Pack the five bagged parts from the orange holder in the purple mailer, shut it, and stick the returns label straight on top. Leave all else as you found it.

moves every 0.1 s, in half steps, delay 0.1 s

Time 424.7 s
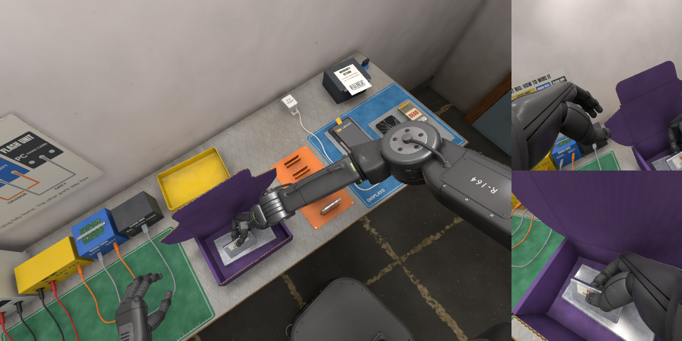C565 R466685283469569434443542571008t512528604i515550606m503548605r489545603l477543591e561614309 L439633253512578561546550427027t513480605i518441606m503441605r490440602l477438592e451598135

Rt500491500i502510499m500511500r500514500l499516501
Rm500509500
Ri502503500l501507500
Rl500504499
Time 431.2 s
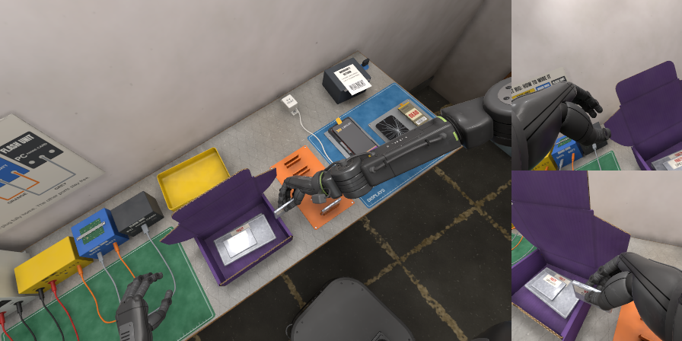C565 R498669301458576451438515577003t514529605i522544606m504545604r490544602l478542592e599602320 L439633253512578561546550427027t513480605i518441606m503441605r490440602l477438592e451598136

R393502442479500487500
R396502442480500488500t501524490i494486493r500498499l501499500e374492477
R403500446482502490500
R419500454485502490500
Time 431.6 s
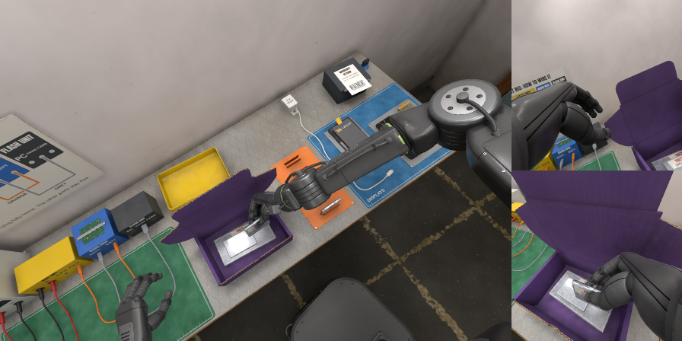C565 R479669290464573441440531574003t514529605i523544606m504545604r490544602l478542592e576602319 L439633253512578561546550427027t513480605i518441606m503441605r490440602l477438592e451598136

R441500465487500493500t501525489i493486493m499497499
R465500478493500496500
R485498490
hold
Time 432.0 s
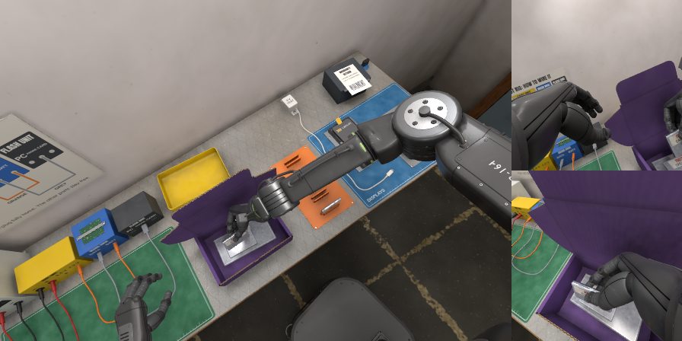C565 R467670283468569435442540571003t514529605i521544605m503545605r490544602l478543592e562601314 L439633253512578561546550427027t513480605i518441606m503441605r490440602l477438592e451598135

hold
hold
hold
R503518500
